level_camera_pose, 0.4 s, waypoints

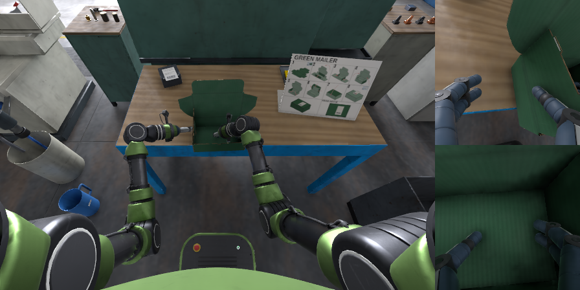R 50 756 531, 2 90 43, 100 -4 5, 82, tips 0 -49 145, 12 48 147, -12 50 145. L -172 671 512, 25 71 66, 97 -21 -14, 79, tips 0 48 146, 12 -48 147, -12 -48 146. Base. Head 0 58. Camera 1598, 0 85 53, 100 0 0
R513689383502590543600496505082t500500500i500500500m500500500 L457668378525571566597479486079t500500500i500500500m500500500 B500500500 E500500

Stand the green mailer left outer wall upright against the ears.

R513693382503591542600494505081t500499501m500498502 L464662381514573567599487493065t500489500i500509500m500509500
